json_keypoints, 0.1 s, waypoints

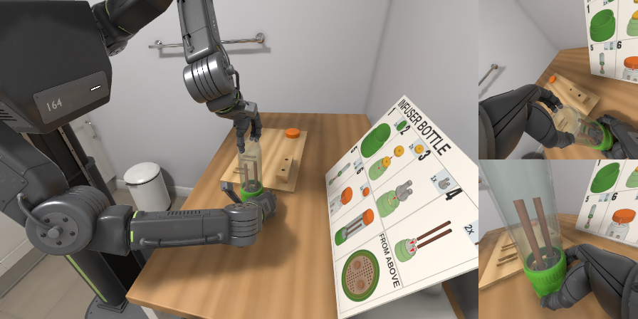R 516 40 17, -46 61 -65, 80 60 0, 56, tips 13 4 105, 20 73 105, 5 72 105, -9 36 47, -19 36 42. L 510 51 201, -2 2 -100, -33 -95 -2, 45, tips 13 -8 105, 20 -64 105, 5 -66 105, -9 -36 47, -18 -35 42. Base. Camera 621 -419 471, -24 80 -55, 97 23 -8
{"right": {"points": [571.3, -32.8, 95.2, 485.9, 17.3, 17.6, 546.5, 63.0, 17.4], "thumb": [12.8, 3.9, 104.7], "index": [19.6, 73.0, 105.4], "middle": [4.9, 71.9, 104.9], "ring": [-8.8, 36.3, 46.7], "little": [-18.6, 35.6, 42.5]}, "left": {"points": [512.7, 47.6, 321.2, 499.7, 19.9, 200.7, 520.8, 81.1, 201.8], "thumb": [12.7, -8.0, 104.6], "index": [19.8, -64.4, 105.3], "middle": [4.8, -66.2, 105.5], "ring": [-8.6, -35.7, 46.9], "little": [-18.3, -34.8, 42.5]}, "base": [0.0, 0.0, 0.000]}

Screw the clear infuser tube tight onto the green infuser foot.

{"right": {"points": [571.3, -33.1, 94.8, 491.6, 21.4, 17.1, 540.6, 58.3, 17.0], "thumb": [13.2, 37.0, 98.8], "index": [18.7, 55.1, 103.5], "middle": [5.3, 56.2, 101.8], "ring": [-8.1, 34.8, 47.2], "little": [-18.0, 34.6, 43.4]}, "left": {"points": [513.0, 47.6, 317.3, 502.3, 26.8, 197.0, 518.7, 74.3, 197.8], "thumb": [15.1, -41.9, 96.6], "index": [18.1, -47.2, 101.4], "middle": [5.0, -47.5, 99.3], "ring": [-8.8, -35.0, 47.5], "little": [-17.8, -34.1, 43.3]}, "base": [0.1, -0.8, 0.000]}
